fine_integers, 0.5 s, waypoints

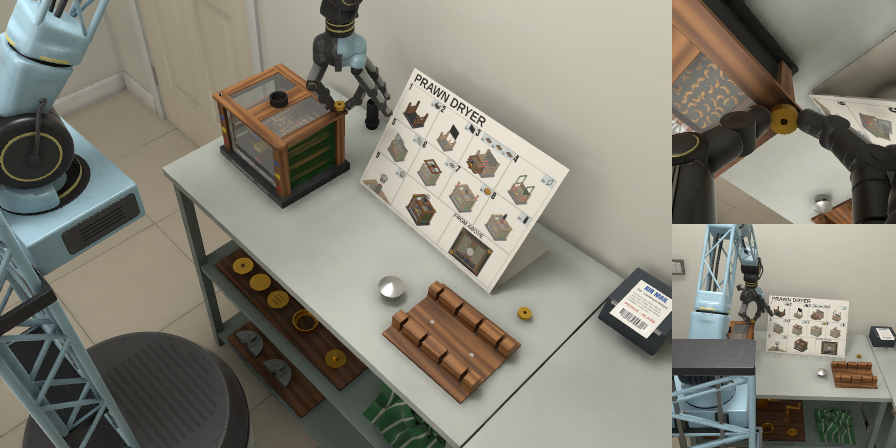R 682 -109 205, 0 0 -100, 67 -75 0, 21, tips 0 -23 175, 30 102 173, 0 21 177, -30 107 171. Camera -138 -921 1066, 47 48 -74, 71 -71 0
68208,-10897,20540,-29334,-11191,-26,2086,0,-2334,17507,3034,10243,17319,0,2083,17726,-3034,10688,17097

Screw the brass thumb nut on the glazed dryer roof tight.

68050,-11050,20454,-31375,178,-12,2349,0,-2478,17531,3034,10343,17319,0,2176,17728,-3034,10653,17119
